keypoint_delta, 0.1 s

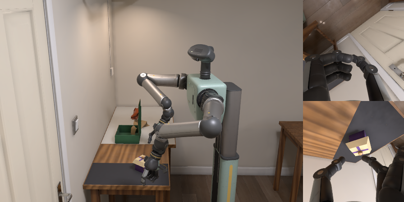R -1 913 1882, -48 84 -27, 51 2 -86, 41, tips 0 -30 145, 23 103 129, 0 29 147, -23 97 134. L -41 916 1413, -38 91 -18, -54 -38 -75, 0, tips 0 0 145, 23 -11 108, 0 -11 108, -23 -11 108. Base. Camera 1073, 0 31 95, 100 0 0

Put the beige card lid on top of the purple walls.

R501500501497501505502502497t500501500i500499500m500500500r500504497 L500500500497499497502502503t500500500i500500501m500499500r500500501 B500500500
